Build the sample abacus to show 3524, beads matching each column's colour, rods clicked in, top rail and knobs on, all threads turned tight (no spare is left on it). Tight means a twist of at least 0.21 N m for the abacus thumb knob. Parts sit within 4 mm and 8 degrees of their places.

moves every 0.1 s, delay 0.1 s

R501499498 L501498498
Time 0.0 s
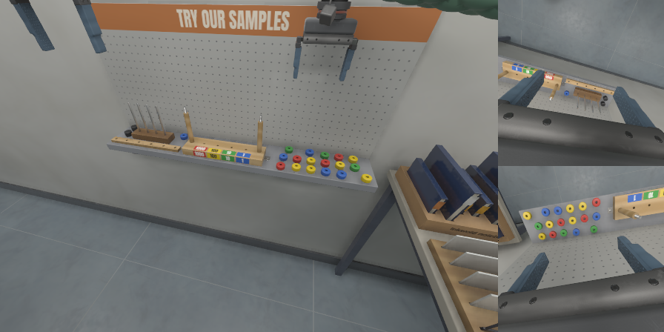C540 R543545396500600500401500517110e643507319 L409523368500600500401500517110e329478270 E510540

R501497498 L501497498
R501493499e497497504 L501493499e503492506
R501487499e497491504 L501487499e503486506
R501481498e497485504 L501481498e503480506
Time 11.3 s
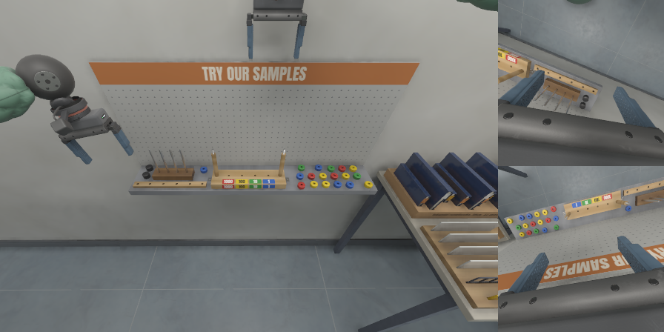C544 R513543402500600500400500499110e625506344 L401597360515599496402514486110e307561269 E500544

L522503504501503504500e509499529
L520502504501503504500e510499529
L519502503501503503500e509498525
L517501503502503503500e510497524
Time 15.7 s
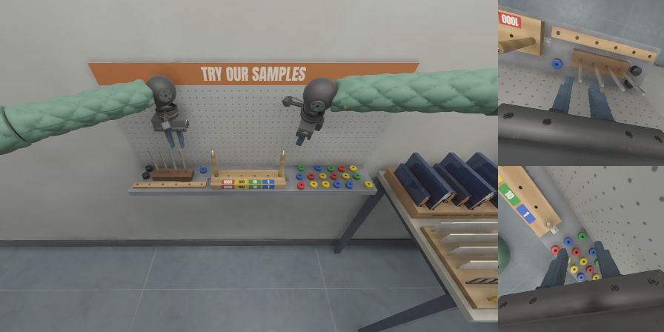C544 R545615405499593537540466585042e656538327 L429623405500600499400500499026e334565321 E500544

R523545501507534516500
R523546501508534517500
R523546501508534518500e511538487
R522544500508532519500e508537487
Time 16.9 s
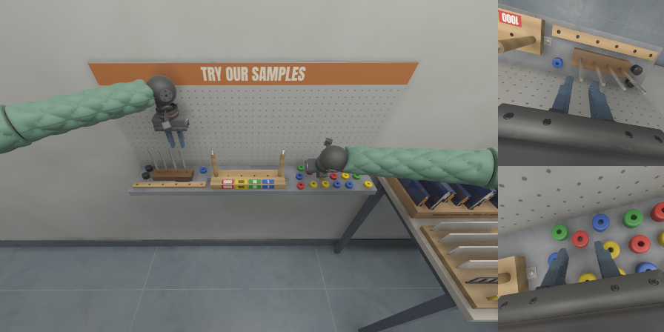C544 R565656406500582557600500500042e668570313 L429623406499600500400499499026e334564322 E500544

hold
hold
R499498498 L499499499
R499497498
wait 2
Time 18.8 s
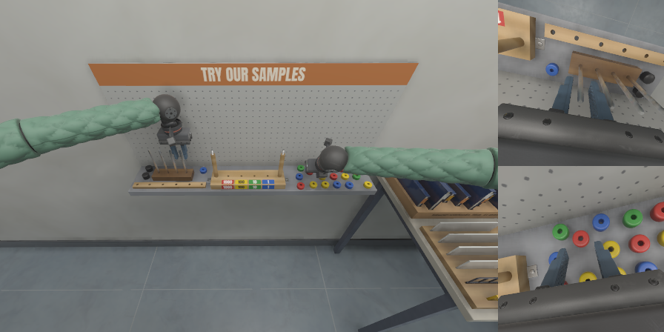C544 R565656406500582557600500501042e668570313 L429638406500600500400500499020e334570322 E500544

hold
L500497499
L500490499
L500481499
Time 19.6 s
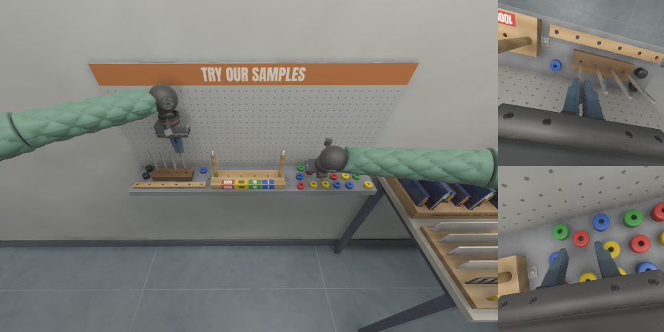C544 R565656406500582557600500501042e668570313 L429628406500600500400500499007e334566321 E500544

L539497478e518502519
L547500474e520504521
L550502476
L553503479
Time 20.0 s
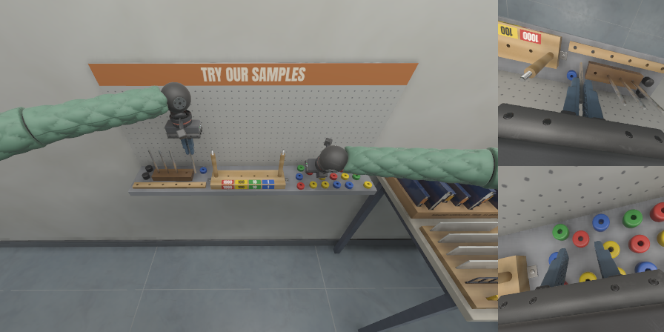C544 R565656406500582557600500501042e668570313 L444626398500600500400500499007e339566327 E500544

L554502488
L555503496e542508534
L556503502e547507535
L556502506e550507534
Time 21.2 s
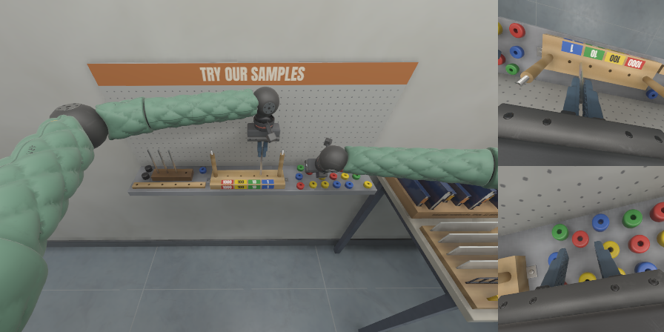C544 R564656406500582557600500501042e666570313 L510629400499600499400499499007e390571360 E500544

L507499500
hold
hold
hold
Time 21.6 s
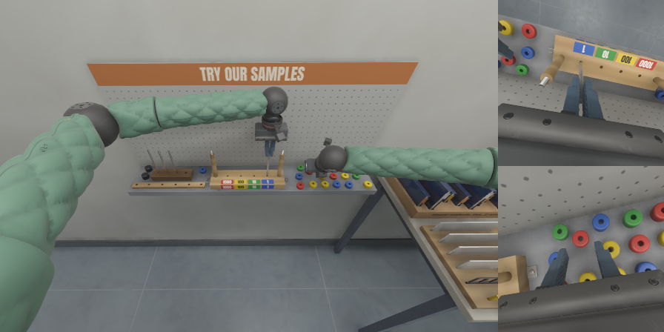C544 R564656406500582557600500501042e666570313 L516630401500600500400500499007e395572362 E500544

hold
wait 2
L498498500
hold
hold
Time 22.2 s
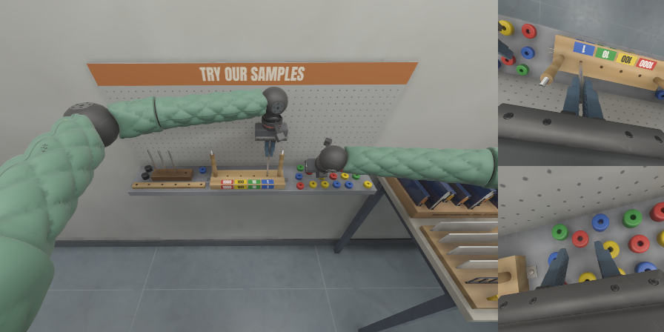C544 R564656406500582557600500501042e667570313 L515630401500600500400500499007e395572362 E500544

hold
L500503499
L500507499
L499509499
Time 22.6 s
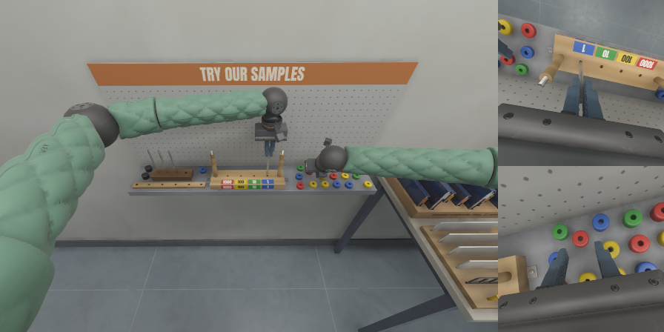C544 R564656406500582557600500501042e667570313 L516631401500600500400500499007e395572362 E500544

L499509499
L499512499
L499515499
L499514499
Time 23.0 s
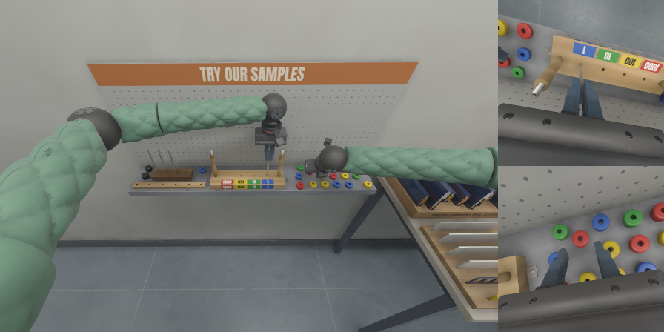C544 R564656406500582557600500501042e667570313 L516636401500600499400500499007e395575361 E500544

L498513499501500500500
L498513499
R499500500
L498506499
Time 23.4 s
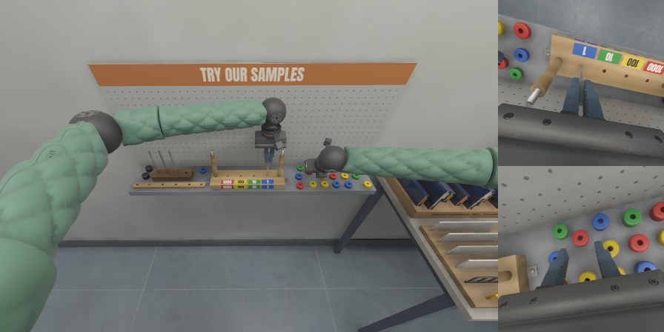C544 R564656407500582557600500501042e667570314 L516638402500600501400500499007e396577362 E500544

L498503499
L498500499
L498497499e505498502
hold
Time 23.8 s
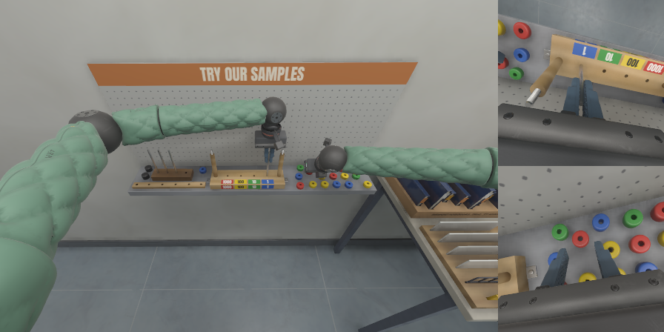C544 R564656406500582557600500501042e666570313 L516638401500600500400500499007e395577361 E500544

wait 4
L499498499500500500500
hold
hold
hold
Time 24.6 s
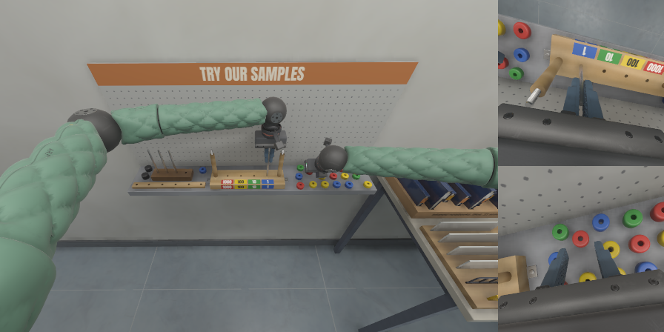C544 R564656406500582557600500501042e666570313 L516638401500600501400500499007e395576361 E500544

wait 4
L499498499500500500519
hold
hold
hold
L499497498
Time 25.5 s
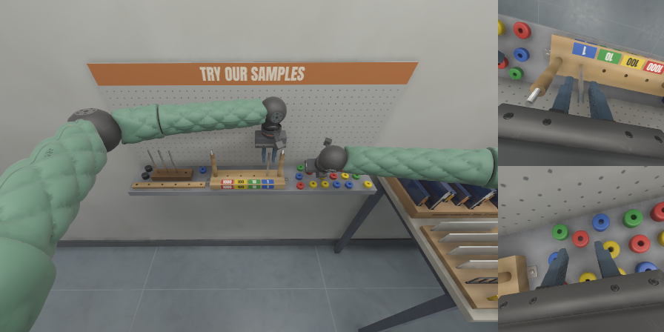C544 R564656406500582557600500501042e667570313 L516638401500600500400500499026e395575361 E500544

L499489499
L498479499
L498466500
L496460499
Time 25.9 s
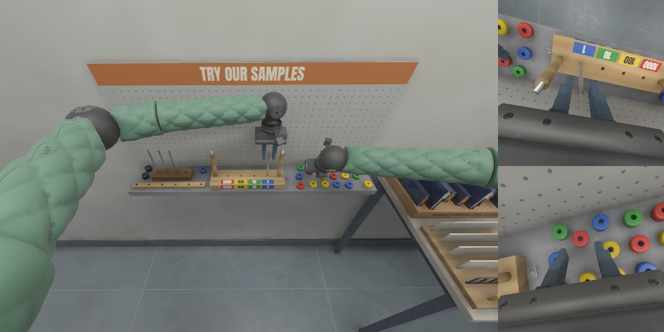C544 R564656406500582557600500501042e667570313 L515632401500600501400500499026e395574361 E500544

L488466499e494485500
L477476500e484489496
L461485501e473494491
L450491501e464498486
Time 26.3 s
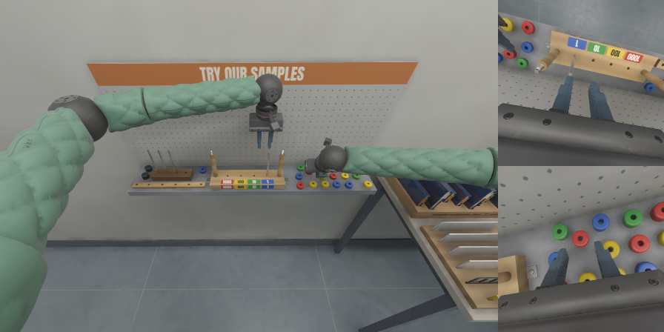C544 R564656406500582557600500501042e666570313 L509620401500600501400500499026e390567361 E500544

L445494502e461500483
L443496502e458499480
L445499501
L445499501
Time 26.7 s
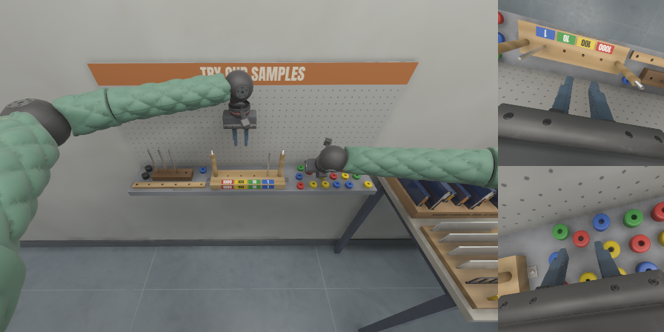C544 R564656406500582557600500501042e667570313 L489618402500600501400500499026e372565353 E500544

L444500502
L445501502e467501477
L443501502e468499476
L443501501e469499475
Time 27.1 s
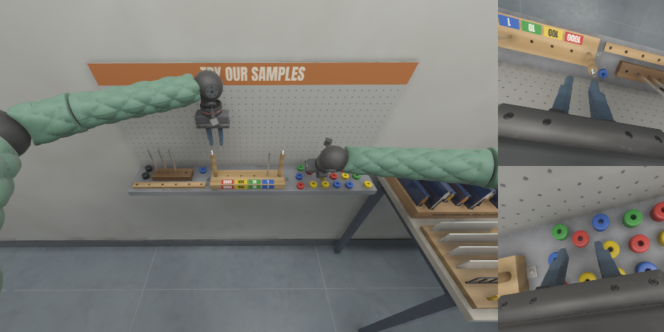C544 R564656406500582557600500501042e667570313 L466619404500600501400500499026e355565342 E500544

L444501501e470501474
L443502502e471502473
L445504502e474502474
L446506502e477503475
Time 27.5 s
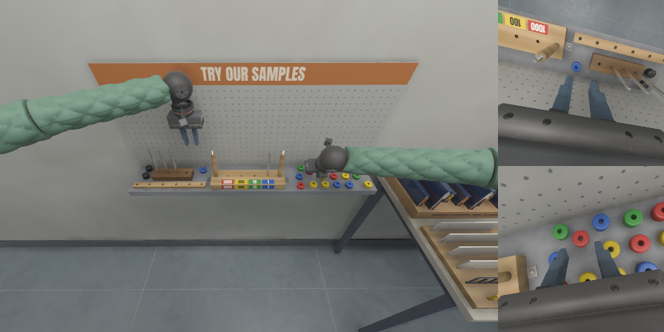C544 R565656406500582557600500501042e668570313 L440620405500600501400500499026e341564329 E500544

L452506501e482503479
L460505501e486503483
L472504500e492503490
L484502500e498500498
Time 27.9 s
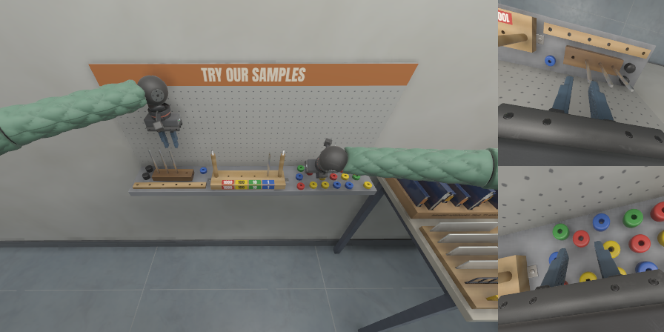C544 R565656406500582557600500501042e668570313 L423623406500600500400500499026e331565318 E500544

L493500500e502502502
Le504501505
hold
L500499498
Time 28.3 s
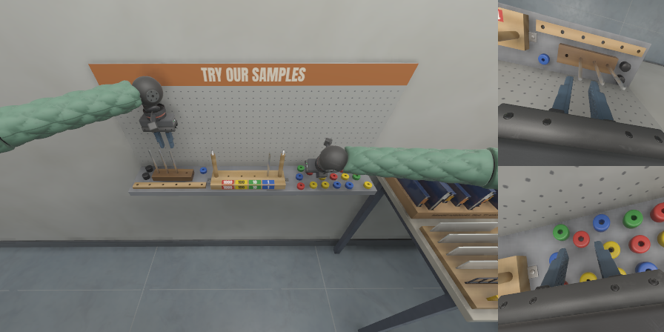C544 R565656406500582557600500501042e668570313 L419624406500600500400500499026e329564316 E500544

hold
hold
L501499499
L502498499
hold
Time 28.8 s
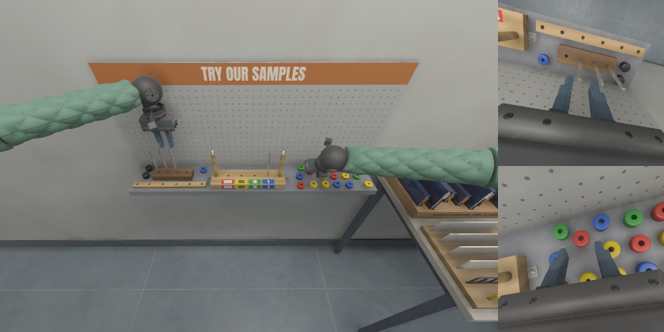C544 R565655406500582557600500501042e668570313 L419623406500600500400500499026e329563316 E500544

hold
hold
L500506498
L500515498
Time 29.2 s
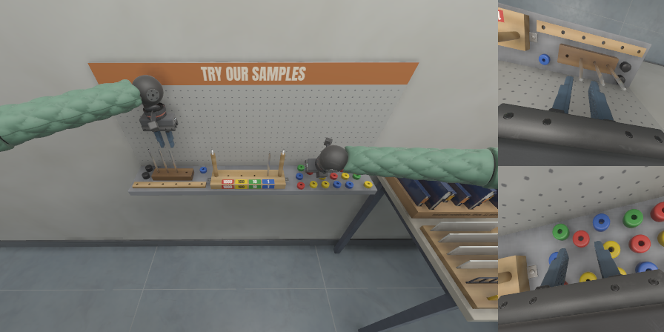C544 R565656406500582557600500501042e668570313 L419623406500600500400500499026e329563316 E500544

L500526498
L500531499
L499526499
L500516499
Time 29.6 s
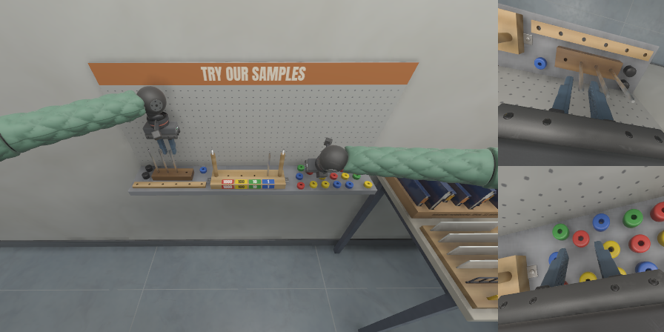C544 R565656406500582557600500501042e668570313 L419633406500600500400500499026e330568316 E500544

L500506499
L500500499
hold
L500498499500500500474
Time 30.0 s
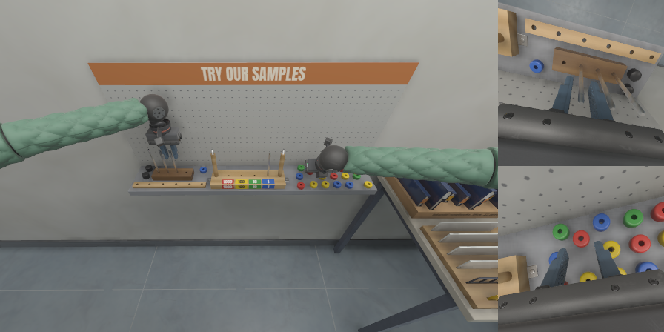C544 R565656406500582557600500501042e668570313 L419638406500600500400500499026e330570316 E500544

hold
hold
hold
hold
hold
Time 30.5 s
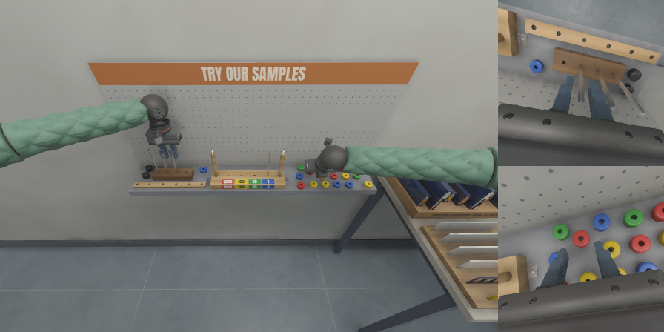C544 R565656406500582557600500501042e668570313 L419638406500600500400500499024e330570316 E500544

hold
hold
L500495499
L500487499
L500477499
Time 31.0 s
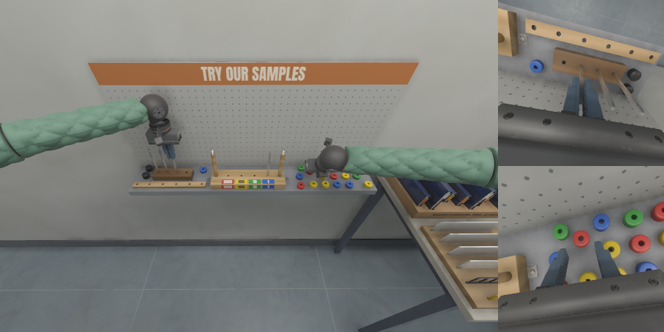C544 R565656406500582557600500501042e668570313 L419637406500600500400500499007e330569316 E500544

L501468498
L508470496e506490509
L519481491e510495513
L532492487499500500500e514499518
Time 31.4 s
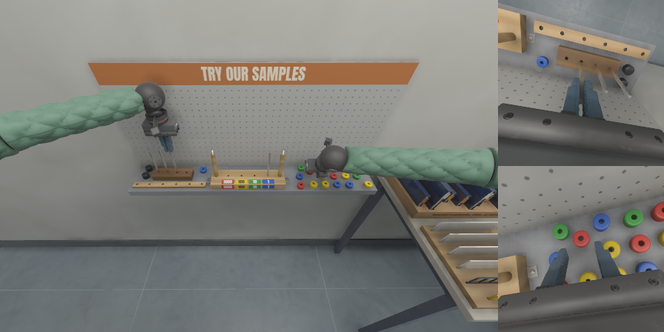C544 R565656406500582557600500501042e668570313 L420627405500600500400500499007e330566316 E500544

L543499483
L550500480
L552500479
L552501480
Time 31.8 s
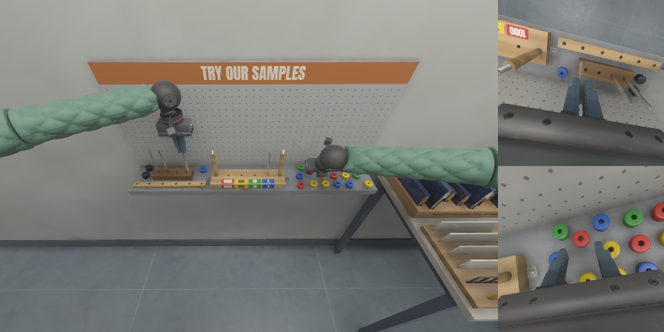C544 R565655406500582557600500501042e668570313 L436625399500600500400500499007e335565323 E500544

L552501483e530506529
L552502488e534504531
L553503495
L553504502
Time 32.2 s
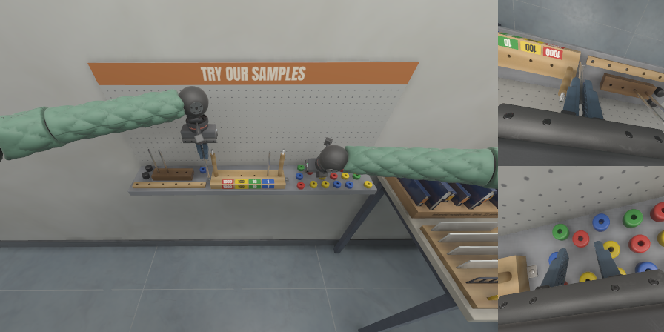C544 R565655406500582557600500501042e668570313 L458626393500600500400500499007e346568334 E500544

L552502508
L553502510e547506531
L551502511
L549501511
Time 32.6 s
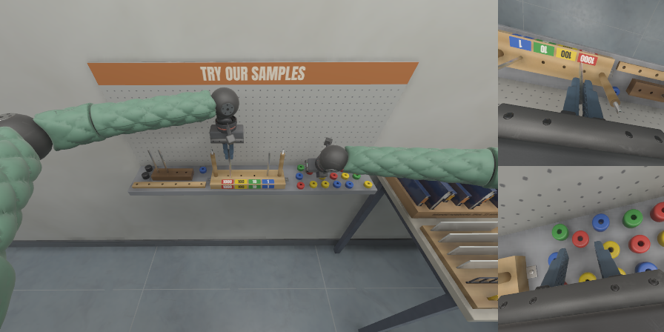C544 R564656406500582557600500501042e667570313 L481628395500600499400500499007e364570347 E500544

L543500510
L531499508
L521499505
L510499502
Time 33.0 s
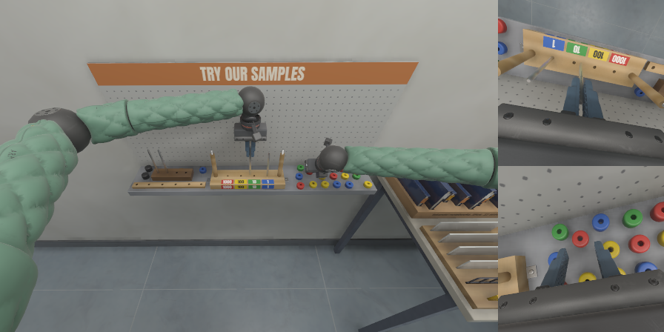C544 R564656406500582557600500501042e667570313 L499629400500600499400500499007e380572356 E500544

L503499500
hold
hold
hold
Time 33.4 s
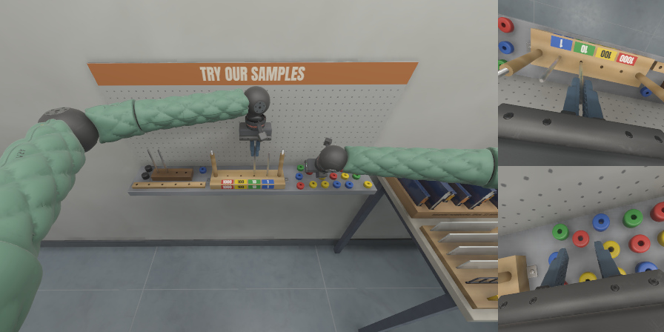C544 R564656406500582557600500501042e667570313 L502629401500600499400500499007e383573357 E500544

hold
hold
L498498499
hold
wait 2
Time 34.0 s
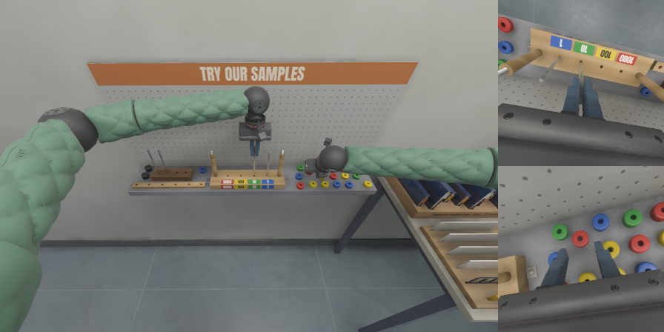C544 R564656406500582557600500501042e667570313 L502629401500600499400500499007e383573357 E500544

L499501498
L499503497501500500500e503501501
L499505498
L499506499
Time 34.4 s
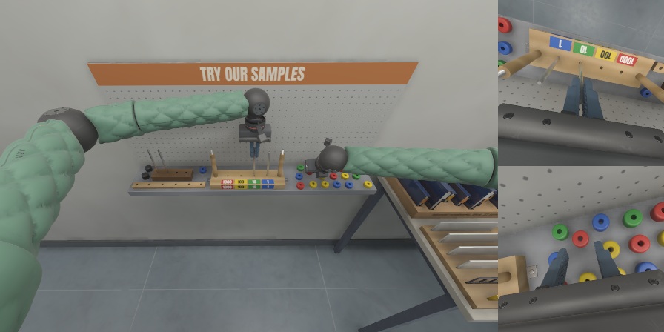C544 R564656406500582557600500501042e667570313 L502631400500600500400500499007e383573357 E500544

L499512498
L499515499
L498515499
L498513499
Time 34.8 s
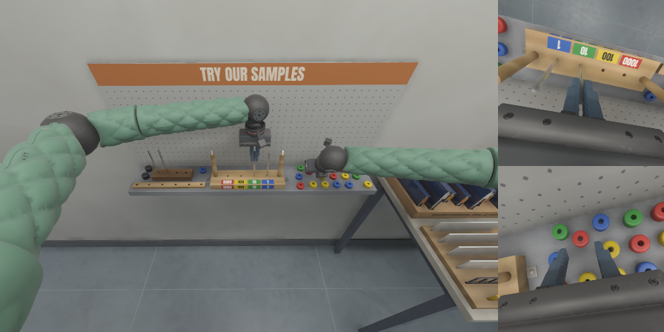C544 R564656406500582557600500501042e667570313 L502635401500600500400500499007e383575357 E500544

hold
hold
L498505499
L498502499
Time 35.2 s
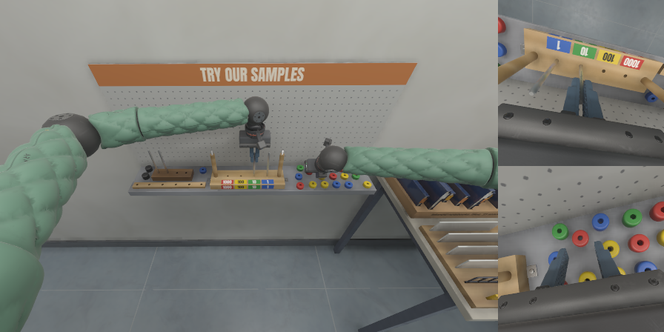C544 R564656407500582557600500501042e667570314 L502637401500600500400500499007e383576357 E500544

L498499499
L498496499
hold
hold
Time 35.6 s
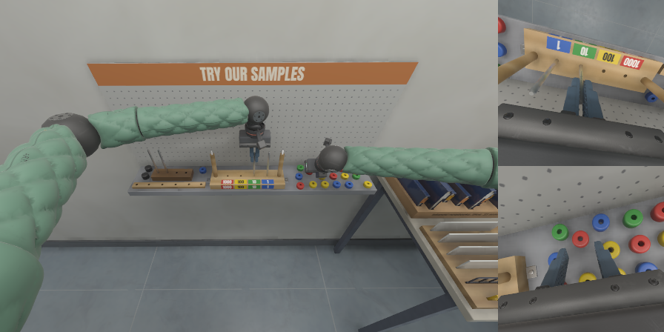C544 R564656406500582557600500501042e666570313 L502637401500600500400500499007e383576356 E500544

hold
hold
hold
L499498499
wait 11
L499498499500500500519
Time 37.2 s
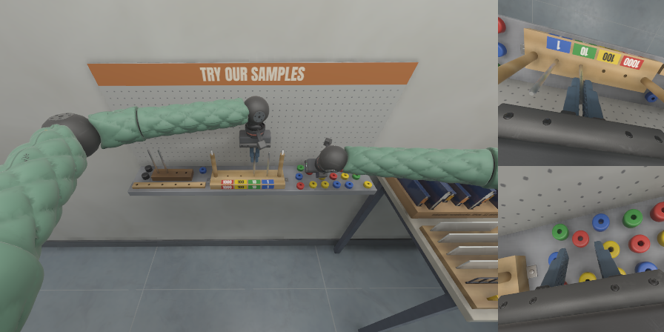C544 R564656406500582557600500501042e667570313 L502637401500600500400500499007e383576356 E500544

hold
hold
hold
L499498498
L499490498
